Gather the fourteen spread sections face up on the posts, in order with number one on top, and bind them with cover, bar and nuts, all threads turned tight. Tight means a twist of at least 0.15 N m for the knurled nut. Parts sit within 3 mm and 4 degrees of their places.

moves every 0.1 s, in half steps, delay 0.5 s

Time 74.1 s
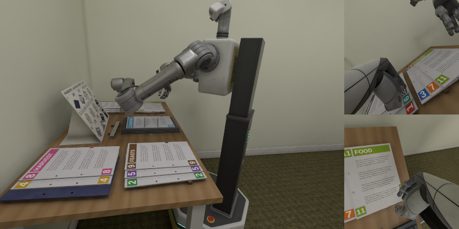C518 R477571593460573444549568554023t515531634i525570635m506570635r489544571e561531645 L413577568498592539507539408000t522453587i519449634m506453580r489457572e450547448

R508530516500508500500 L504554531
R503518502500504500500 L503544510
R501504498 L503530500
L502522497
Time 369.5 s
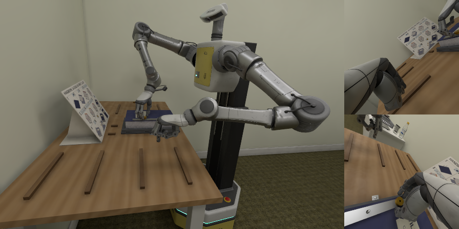C518 R460580489500600501446501416033t514526634i526575635m507575635r489543571e445460554 L488577407462593502592538495000t522453587i519448634m506453580r489457572e618537393

Rt501513495i498495497m499495497r500500499
Rt503527490i498488495m499489494r500500497
R500498503500508500500t504537483i498482493m499484492e503500490
R502496501500546500500t504537483i497482493r500500497e502516478
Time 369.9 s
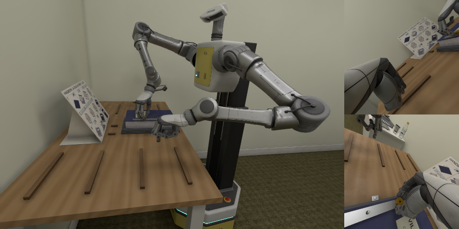C518 R460580488500600500446501416020t515532635i526567636m507569635r489543571e445460554 L488577407462593502592538495000t522453587i519448634m506453580r489457572e618537393

R500496500500588500500t504538482i496481493m499484493r500500497e501538463
R500496500499606502500t504537483r500500497
R500498503499612502500t504535484m500486494r500501497e511550437
R500498503502612501500t503532486i498484494m501489494r500501497
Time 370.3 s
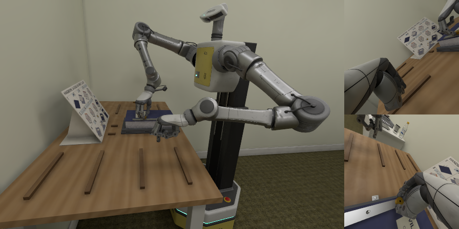C518 R460580489500600501446501416015t516534633i525566634m506565633r489543569e445460554 L488577407462593502592538495000t522453587i519448634m506453580r489457572e618537393

R500498503502612501500t502528489i499486495m501491496r500501497
R500498503500612500500t501525491i499487496m501492497r500501497
R502498504500610500500t501522492i498489496m501493497
R503498502502610501500t500521493i498490497r500501499
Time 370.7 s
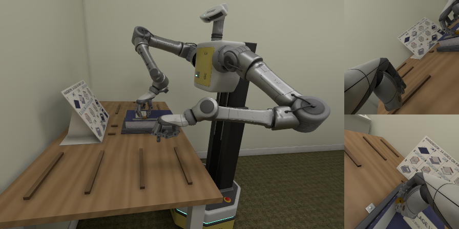C518 R460580489501600500406501465014t516535633i524566635m505563634r489544565e445467547 L489577407462593502592538495000t522453587i519448634m506453580r489457572e618537393

R503498502502610501500t500518494i498491497m500494497r500501499
R503498502500610500500t500517494m500494497
R503500502498610499500t500517495
R503500502498610499500t500519494i498490496e496538512
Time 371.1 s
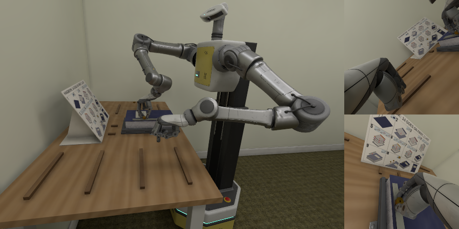C518 R460580489501600499411501546015t516534634i526566635m506564634r489545561e447479537 L488577407462593502592538495000t522453587i519448634m506453580r489457572e618537393

R503498502500608500500t500522493i498488496m499492497e492526519
R503498500500608500500t501523492
R502498501498608499500t501524491m500492496
R503500502497610500500t500522492
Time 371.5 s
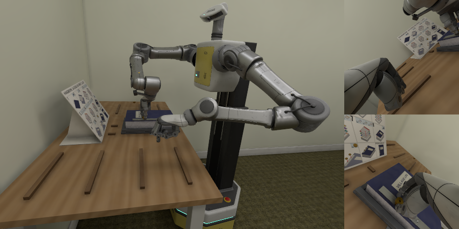C518 R461580489500600500475500597016t516534633i526567635m507565634r489546560e448491535 L488577407462593502592538495000t522453587i519448634m506453580r489457572e618537393

R503500502497610500500t500521493m500492497
R503498502497608500500t500520493m499493497
R503500502497608500500t500520493
R502500501497608500500t500520493i498490496m500494497
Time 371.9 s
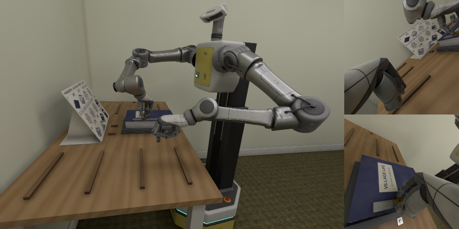C518 R460580488499600501555500584015t516535634i526567635m506565634r489546560e446499540 L488577407462593502592538495000t522453587i519448634m506453580r489457572e618537393

R502498501496610499500t500519493m500495498
R502498501496610499500t500519493
R502498501496602499500t500515495i498492497m500496498
R502498501496564499500t500505499i499498500m500499500
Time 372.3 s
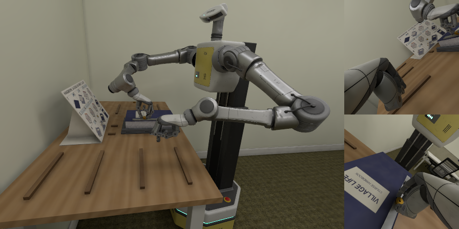C518 R460580488499600501599501515015t516534634i526566635m506564634r489546560e442506557 L488577407462593502592538495000t522453587i519448634m506453580r489457572e618537393

Rt500500501i500501500m500501500
Rt500499500
Ri500501500m500501500
R503498502500500500500i500501500m500501500
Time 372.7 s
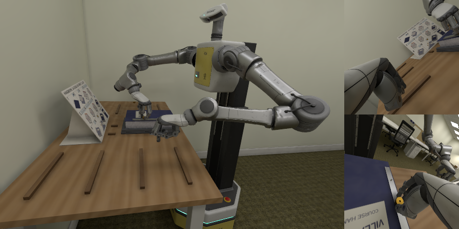C518 R460580488500600502584501446015t516534634i526566635m506564634r489546560e440507579 L489576407462593502592538495000t522453587i519448634m506453580r489457572e618537393

Rt500499499i500503500m500503500
Rt499495499i500507500m500507500r500499503
Rt499494500m500508501r500498506
Rt499496500r501497507
